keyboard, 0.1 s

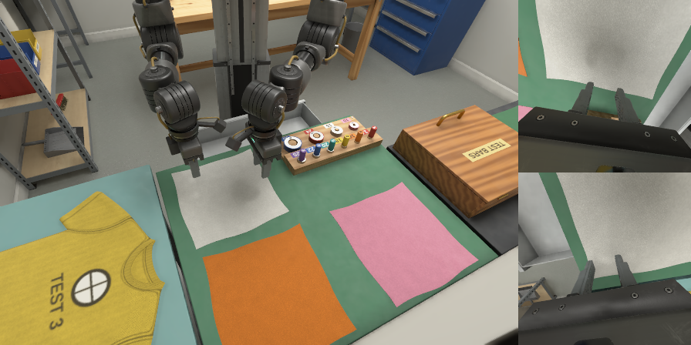R -164 556 486, 0 100 0, 42 0 -91, 38. L 20 549 484, 0 100 0, -42 0 91, 40. Base. Camera 1406, 2 76 65, 100 -2 0

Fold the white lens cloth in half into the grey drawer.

R> a1 s18 L> f1 s1
